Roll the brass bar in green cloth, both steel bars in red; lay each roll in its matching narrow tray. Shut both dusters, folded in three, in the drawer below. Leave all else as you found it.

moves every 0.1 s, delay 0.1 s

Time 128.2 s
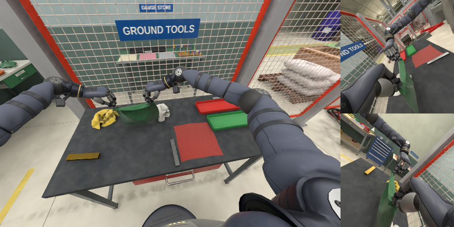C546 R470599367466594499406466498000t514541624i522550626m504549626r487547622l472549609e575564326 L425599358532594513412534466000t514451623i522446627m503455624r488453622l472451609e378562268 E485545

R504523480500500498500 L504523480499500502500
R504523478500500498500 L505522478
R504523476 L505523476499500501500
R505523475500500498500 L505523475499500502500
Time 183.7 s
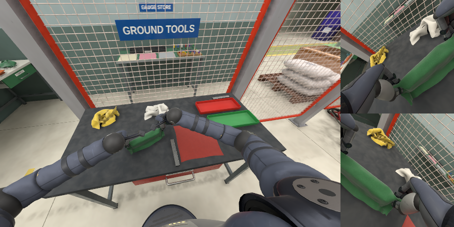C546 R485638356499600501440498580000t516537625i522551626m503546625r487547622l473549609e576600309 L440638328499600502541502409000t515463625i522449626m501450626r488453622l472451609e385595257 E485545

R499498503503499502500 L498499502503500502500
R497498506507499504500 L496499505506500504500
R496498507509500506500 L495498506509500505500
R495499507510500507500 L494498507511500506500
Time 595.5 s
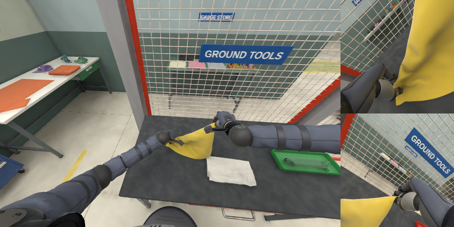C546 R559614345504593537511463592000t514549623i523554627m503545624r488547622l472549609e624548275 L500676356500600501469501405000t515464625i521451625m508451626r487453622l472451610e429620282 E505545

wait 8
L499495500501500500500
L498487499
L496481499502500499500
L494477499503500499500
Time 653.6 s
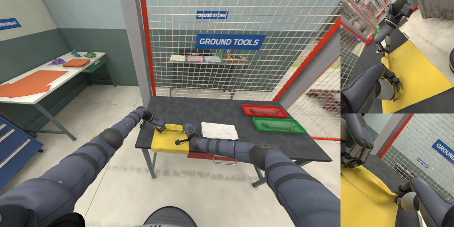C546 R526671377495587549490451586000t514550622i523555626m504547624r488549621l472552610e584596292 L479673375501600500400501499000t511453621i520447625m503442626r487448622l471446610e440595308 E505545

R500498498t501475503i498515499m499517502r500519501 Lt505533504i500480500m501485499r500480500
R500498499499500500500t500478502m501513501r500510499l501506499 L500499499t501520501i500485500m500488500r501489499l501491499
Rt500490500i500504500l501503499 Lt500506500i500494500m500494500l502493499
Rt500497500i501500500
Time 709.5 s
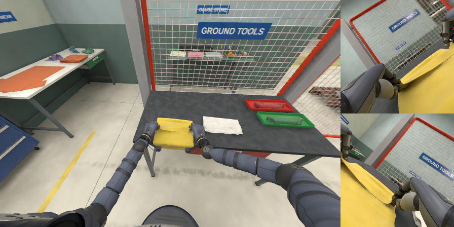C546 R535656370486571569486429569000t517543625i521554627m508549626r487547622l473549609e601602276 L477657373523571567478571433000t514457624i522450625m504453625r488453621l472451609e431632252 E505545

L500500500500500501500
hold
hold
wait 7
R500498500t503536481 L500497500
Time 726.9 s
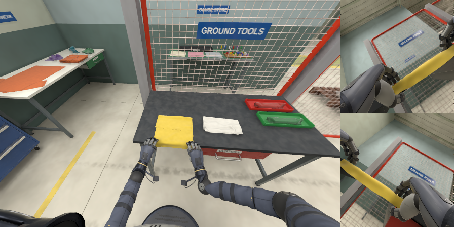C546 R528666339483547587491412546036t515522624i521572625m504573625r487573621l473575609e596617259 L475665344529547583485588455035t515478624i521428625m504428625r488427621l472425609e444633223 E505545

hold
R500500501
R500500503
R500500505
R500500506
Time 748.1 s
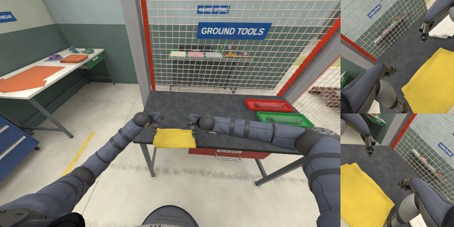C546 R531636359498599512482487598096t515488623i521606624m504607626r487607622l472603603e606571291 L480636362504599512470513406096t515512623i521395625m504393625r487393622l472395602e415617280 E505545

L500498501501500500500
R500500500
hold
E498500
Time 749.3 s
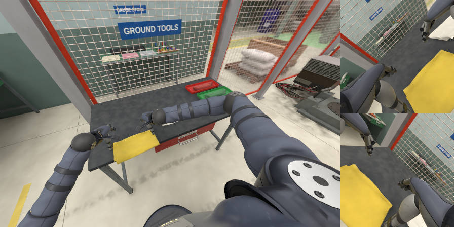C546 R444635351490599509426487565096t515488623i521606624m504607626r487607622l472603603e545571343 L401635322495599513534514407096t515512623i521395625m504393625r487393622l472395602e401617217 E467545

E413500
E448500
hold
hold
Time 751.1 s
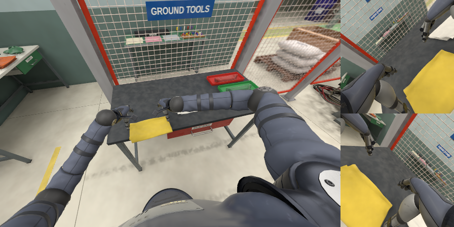C552 R503633364495599513462487591096t515488623i521606624m504607626r487607622l472603603e591568313 L452633357502599514490514402096t515512623i521395625m504393625r487393622l472395602e406614263 E493551

hold
hold
hold
hold
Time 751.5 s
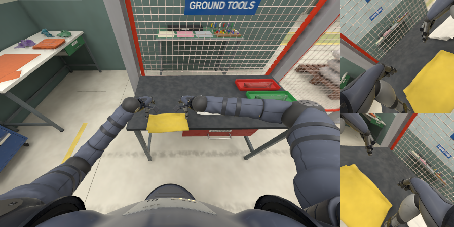C553 R520633363497599513473487595096t515488623i521606624m504607626r487607622l472603603e600568301 L468633362503599514478514403096t515512623i521395624m504393625r487393622l472395602e410614274 E500552

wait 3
B500500498
B500500493
B500500485
B500500477
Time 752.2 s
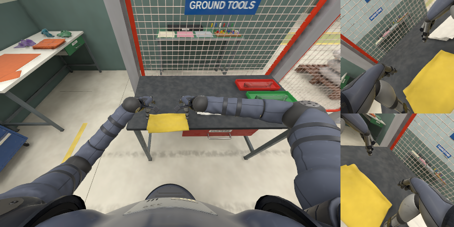C553 R520633362497599513473487595096t515488623i521606624m504607626r487607622l472603603e601568301 L468633362503599514478514404096t515512623i521395625m504393625r487393622l472395602e411614274 E500552

B500500470
L502499500 B500500463
R501500499 B500500456
R501500499500501501500 B500500451
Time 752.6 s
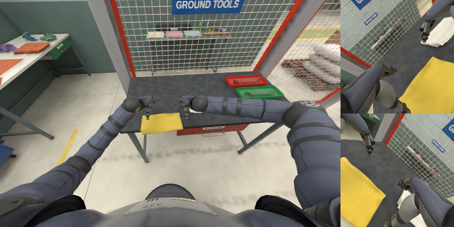C553 R520633362497599513473487595096t515488623i521606624m504607626r487607622l472603603e602568299 L469633362503599514478514404096t515512623i521395625m504393625r487393622l472395602e412614276 E500552

B500500445
R501499500500500500500 B500500440
L501500499 B500500435
R501500500 B500500431
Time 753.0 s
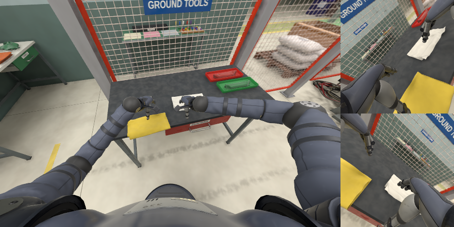C553 R520633362497599513474487596096t515488623i521606624m504607626r487607622l472603603e601568301 L469633362503599514478514404096t515512623i521395625m504393625r487393622l472395602e411614274 E500552

B500500427
B500500424
B500500422
B500500420
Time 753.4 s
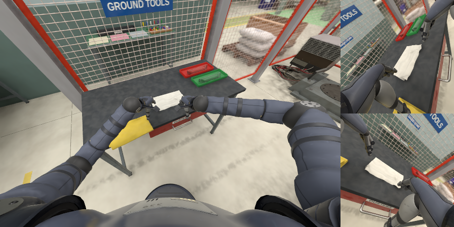C553 R520633362497599513474487596096t515488623i521606624m504607626r487607622l472603603e603568298 L469633361503599513478514404096t515512623i521395625m504393625r487393622l472395602e413614277 E500552

L500500500 B500500419
B500500418
B500500418
B500500419
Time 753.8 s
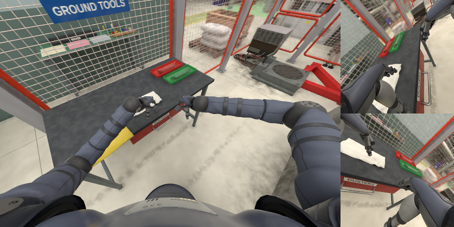C553 R520633362496599513474487596096t515488623i521606624m504607626r487607622l472603603e603568298 L469633362503599513478514404096t515512623i521395624m504393625r487393622l472395602e413614277 E500552

B500500421
B500500424
B500500427
B500500430
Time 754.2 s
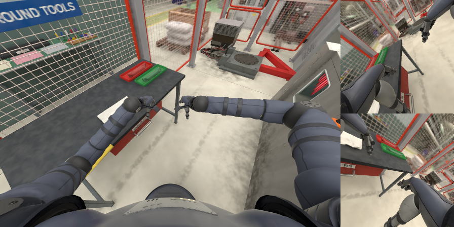C553 R520633362496599513474487596096t515488623i521606624m504607626r487607622l472603603e601568301 L469633362503599513478514404096t515512623i521395625m504393625r487393622l472395602e411614274 E500552

B500500434
B500500439
B500500445
B500500450
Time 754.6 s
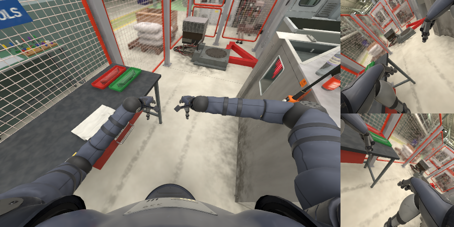C553 R520633362496599513474487596096t515488623i521606624m504607626r487607622l472603603e602568299 L469633362503599514478514404096t515512623i521395625m504393625r487393622l472395602e412614276 E500552

B500500456
B500500463
R499500500 L499500500 B500500470
B500500477
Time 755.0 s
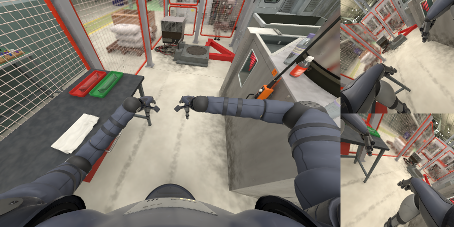C553 R520633362496599513474486596096t515488623i521606624m504607626r487607622l472603603e601568300 L469633362503599514478514404096t515512623i521395625m504393625r487393622l472395602e411614275 E500552

L498500500 B500500484
R498500500 L498500499 B500500491
B502500497
B510500500
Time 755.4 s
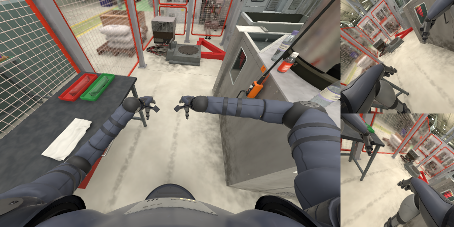C553 R520633363496599513474486596096t515488623i521606624m504607626r487607622l472603603e600568301 L468633362503599514478514404096t515512623i521395625m504393625r487393622l472395602e410614274 E500552

B521500501
B531500501
B541500500
B550500500
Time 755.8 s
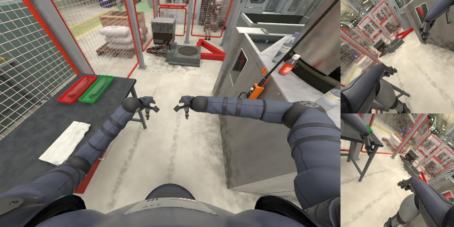C553 R520632363497599514474486596096t515488623i521606624m504607626r487607622l472603603e600569302 L468632362503599514478514404096t515512623i521395625m504393625r487393622l472395602e411614275 E500552

B556500500
L500500501 B560500500
B563500500
B564500500
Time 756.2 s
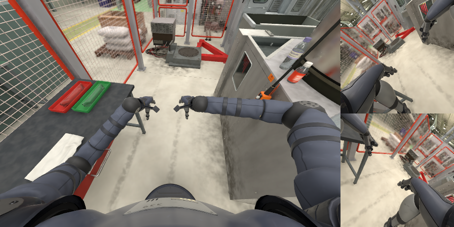C553 R520633363497599513474486596096t515488623i521606624m504607626r487607622l472603603e600568301 L468633362503599514478514404096t515512623i521395625m504393625r487393622l472395602e410614275 E500552

B563500500
B559500500
B553500500
B546500500
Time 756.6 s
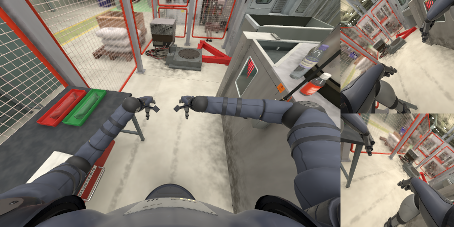C553 R520633362497599513474487596096t515488623i521606624m504607626r487607622l472603603e600568300 L468633361503599513478514404096t515512623i521395625m504393625r487393622l472395602e410614274 E500552

R500498497 B537500500
B527500500
B516500500
hold
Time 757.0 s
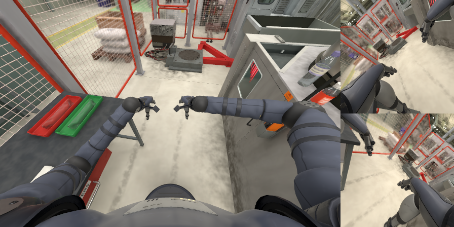C553 R520633362497599513474487596096t515488623i521606624m504607626r487607622l472603603e600568301 L468633361503599513478514403096t515512623i521395624m504393625r487393622l472395602e411614274 E500552

B500500505
B499500512
B500500520
B500500527
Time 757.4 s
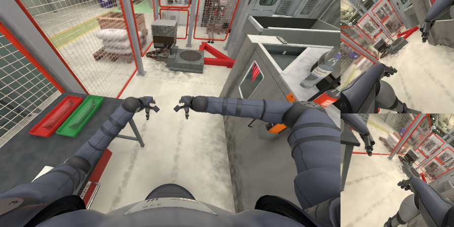C553 R520632363496599513474486596096t515488623i521606624m504607626r487607622l472603603e599568303 L468632362503599514478514404096t515512623i521395625m504393625r487393622l472395602e410614274 E500552

L498501502 B500500534
R499500500 B500500540
B500500546
R499499499 B500500552
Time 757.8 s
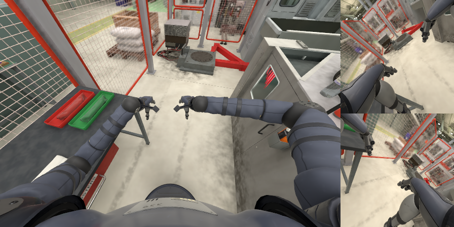C553 R520633362496599513474487596096t515488623i521606624m504607626r487607622l472603603e600568301 L468633361503599513478514404096t515512623i521395625m504393625r487393622l472395602e410614274 E500552

L499500500 B500500558
R499500500500499500500 B500500563
R498500500 B500500567
L499500499500499500500 B500500571
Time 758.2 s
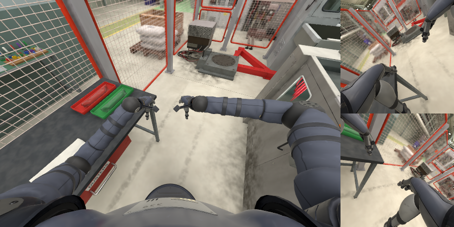C553 R519633362496599513473487595096t515488623i521606624m504607626r487607622l472603603e598568304 L468633361503599514478514404096t515512623i521395625m504393625r487393622l472395602e409614272 E500552

B500500574
B500500577
B500500579
B500500581
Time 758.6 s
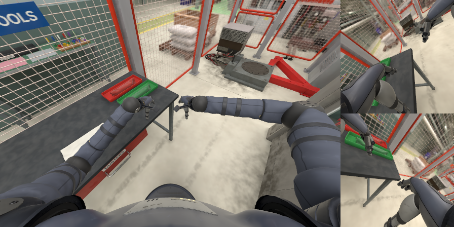C553 R519633362496599513473487595096t515488623i521606624m504607626r487607622l472603603e597568304 L468633361503599513478514403096t515512623i521395625m504393625r487393622l472395602e409614271 E500552

B500500582
B500500582
B500500581
B500500580
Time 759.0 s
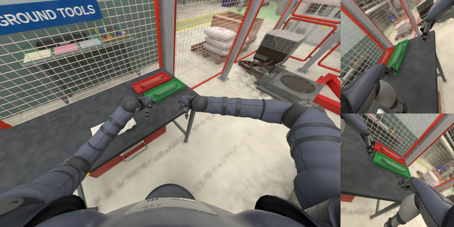C553 R519633362496599513473487595096t515488623i521606624m504607626r487607622l472603603e598568304 L468633361503599513478514403096t515512623i521395625m504393625r487393622l472395602e409614271 E500552

B500500579
B500500576
B500500573
B500500569
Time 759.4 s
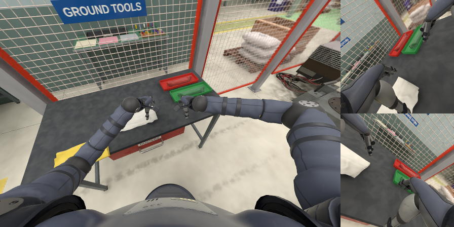C553 R519633362496599513473487595096t515488623i521606624m504607626r487607622l472603603e598568304 L468633361503599513478514403096t515512623i521395624m504393625r487393622l472395602e409614271 E500552

B500500565
B500500560
B500500554
B500500548
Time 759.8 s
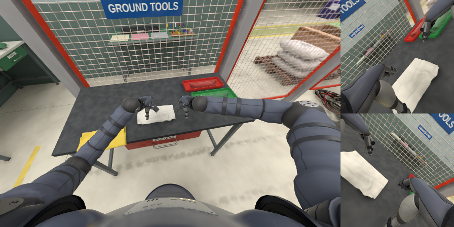C553 R519633362496599513473487595096t515488623i521606624m504607626r487607622l472603603e599568303 L468633361503599514478514403096t515512623i521395624m504393625r487393622l472395602e409614272 E500552

R501500500 L501499500 B500500543
B500500536
L501500500 B500500529
R502500499 B500500522
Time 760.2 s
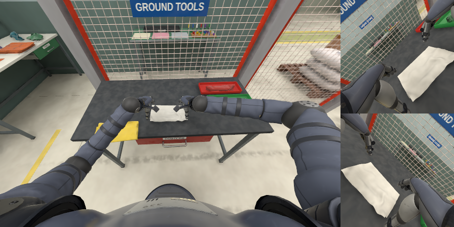C553 R519633363496599513473487595096t515488623i521606624m504607626r487607622l472603603e600568302 L468633362503599514478514403096t515512623i521395625m504393625r487393622l472395602e410614273 E500552

L501500499 B500500515
R502499500500501500500 L502500500500501500500 B500500508
R501499500
hold
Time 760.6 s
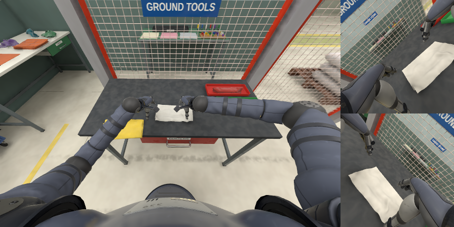C553 R520633363497599513474487596096t515488623i521606624m504607626r487607622l472603603e601568301 L468633362503599513478514404096t515512623i521395625m504393625r487393622l472395602e411614274 E500552

hold
hold
R500502500 L500502500
R500508500e500509500 L500508500e500509500
R500517500e500517500 L500517500e500518500
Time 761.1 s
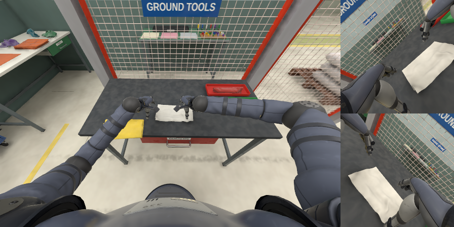C553 R520633363497599513474486596096t515488623i521606624m504607626r487607622l472603603e600570301 L468633362503599514478514404096t515512623i521395624m504393625r487393622l472395602e411615274 E500552

R500523500e500522500 L500523500e500522499
R500525500e499523500 L500526500e500522498
R500524500e500523500 L500524500e500521499
R500521500e500521500 L500520499e500520500
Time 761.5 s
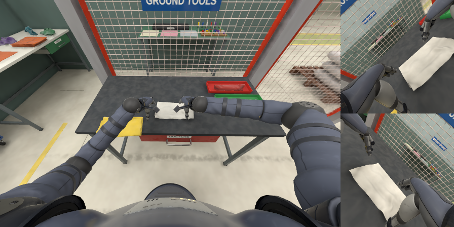C553 R520634362497599513474487596096t515488623i521606624m504607626r487607622l472603603e600571301 L468635362503599513478514404096t515512623i521395625m504393625r487393622l472395602e411616274 E500552

R499516500e500518500 L499516499e499519501
R499510500e501514501 L499511500e499516502
hold
hold
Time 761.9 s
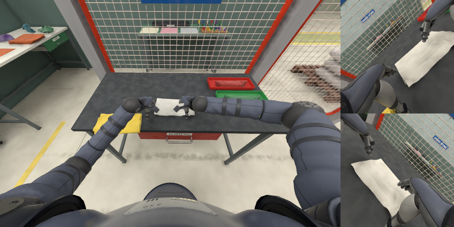C553 R520632363497599513474487596096t515488623i521606624m504607626r487607622l472603603e600568301 L468633362503599513478514404096t515512623i521395625m504393625r487393622l472395602e410614274 E500552

hold
hold
hold
R502501503 L503500505499500500500
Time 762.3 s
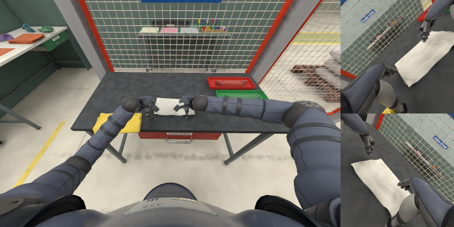C553 R520632363497599513474486596096t515488623i521606624m504607626r487607622l472603603e600568301 L468633362503599514478514404096t515512623i521395625m504393625r487393622l472395602e410614274 E500552

R503500507499501500500 L506499510
R505499510498502500500 L509498513498499501500
R506499512497502499500 L510499515
R507500513498502499500 L510499517498500501500
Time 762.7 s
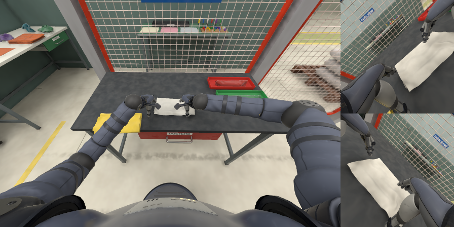C553 R521632366497599511476489596096t515488623i521606624m504607626r487607622l472603603e599567302 L471632366502599511478511403096t515512623i521395624m504393625r487393622l472395602e415613280 E500552

R506500513498502500500 L510500517498500500500
R507499513498502500500 L510500517498499500500
R508499513498502499500 L510500517498499501500
R509501515497501499500 L511500518497500501500
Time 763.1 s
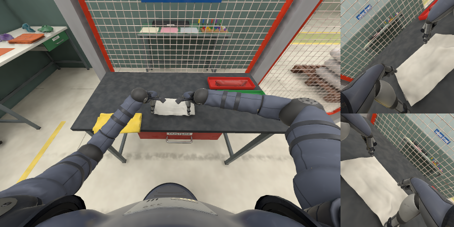C553 R525632372498600507479492597096t515488623i521606624m504607626r487607622l472603603e598566303 L476632374502600508479508403096t515512623i521395625m504393625r487393622l472395602e422610287 E500552

R510502516497500499500 L511501520497500501500
R510502515497500499500e494495505 L510502520497500501500
R509504513496500499500e494494505 L509504517496500500500
R506509508496500500500 L506509510496500500500
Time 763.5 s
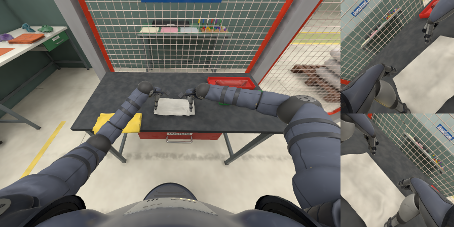C553 R528633377500600503479497598096t515488623i521606624m504607626r487607622l472603603e596565305 L480633381500600503479503402096t515512623i521395625m504393625r487393622l472395602e428606293 E500552

R504513503496500499500 L503513503497500501500
R501512500 L502513500
R500510499 L501510499499500500500
R500507499 L500506498
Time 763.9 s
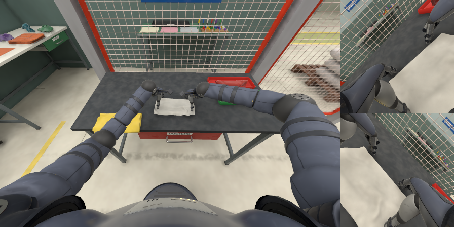C553 R530638379501600497479503598096t515488623i521606624m504607626r487607622l472603603e594566306 L482638384499600498479498402096t515512623i521395625m504393625r487393622l472395602e432604295 E500552

hold
hold
Lm500501501
hold
hold
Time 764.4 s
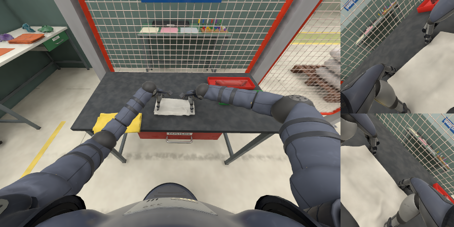C553 R530639379501600498479502598096t515488623i521606624m504607625r487607622l472603603e594567306 L482639384500600497479497402096t515512623i521395625m504393625r487393622l472395602e432604295 E500552

L499501501
Lm500501500
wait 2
R500501497 L500501497
R500501494 L500501493
R500500491m500498500 L500501490
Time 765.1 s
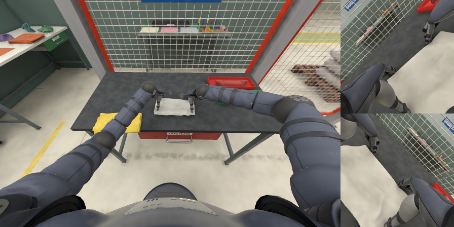C553 R530639378501600498479502598096t515488623i521606624m504608625r487607622l472603603e595567305 L481639382500600498479498402096t515512623i521395625m504393625r487393622l472395602e432605294 E500552

R500500489m501497500 L500501488
R499500489499500500500 L500501488
R499500490 L500501488
R500501490m500499500 L500501488
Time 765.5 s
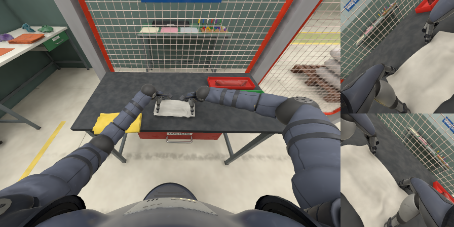C553 R530639374501600498479503598096t515488623i521606624m505606625r487607622l472603603e596567304 L481639378500600498479498402096t515512623i521395624m504393625r487393622l472395602e430607292 E500552

R500501489 L500501489m500503501
R500500489 L500501489
R500500490 L499501488
R500501490e504497498 L499501488
